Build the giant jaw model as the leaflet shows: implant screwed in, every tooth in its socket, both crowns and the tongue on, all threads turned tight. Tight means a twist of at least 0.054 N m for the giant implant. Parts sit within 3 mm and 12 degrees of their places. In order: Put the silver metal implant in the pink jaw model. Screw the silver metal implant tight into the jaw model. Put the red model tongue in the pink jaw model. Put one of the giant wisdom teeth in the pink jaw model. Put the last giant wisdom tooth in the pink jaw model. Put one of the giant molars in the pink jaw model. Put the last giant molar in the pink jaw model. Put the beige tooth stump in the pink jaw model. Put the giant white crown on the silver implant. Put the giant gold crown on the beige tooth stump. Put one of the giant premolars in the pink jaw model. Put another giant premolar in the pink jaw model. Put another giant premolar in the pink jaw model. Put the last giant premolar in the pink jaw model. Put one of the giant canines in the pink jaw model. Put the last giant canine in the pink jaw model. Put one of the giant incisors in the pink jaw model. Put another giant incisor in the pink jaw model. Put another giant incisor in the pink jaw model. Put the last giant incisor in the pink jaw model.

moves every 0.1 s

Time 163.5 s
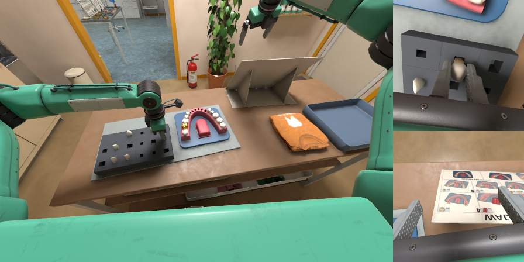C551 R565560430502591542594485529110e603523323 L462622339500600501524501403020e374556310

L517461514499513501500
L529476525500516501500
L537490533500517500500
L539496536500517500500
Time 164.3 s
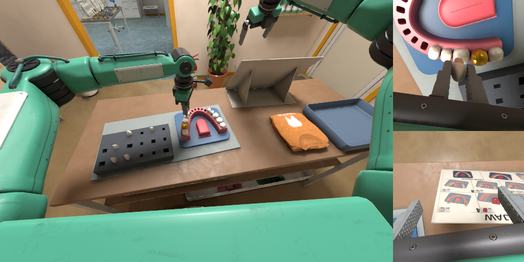C551 R565560430502591542594485529110e603523322 L489610364500600500477499403020e404550326

L539501536501518500500
L539500536501517500500
L535501532501515500500
L529502526502512499500
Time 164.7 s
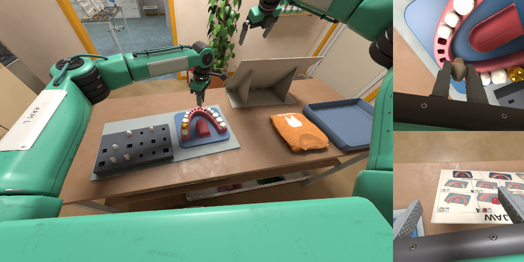C551 R565560430502591542594485529110e603523322 L505610379499600499454499411020e425553331

L518502518502508499500
L507501508
hold
hold
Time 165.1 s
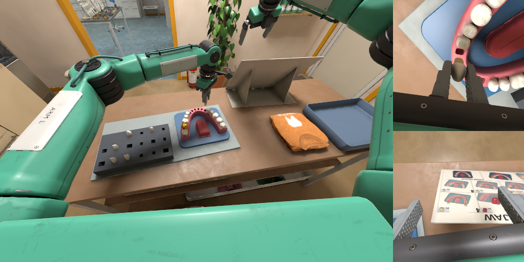C551 R565560430502591542594485529110e603523322 L510611383500600501447501415020e432554332

hold
hold
L499510499e502503500
L499521498
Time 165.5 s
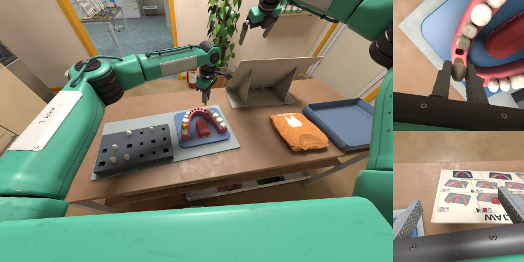C551 R565560430502591542594485529110e603523322 L510612384500600501447501415020e432554332

L499521498
L499515499
L499515499
L499519499
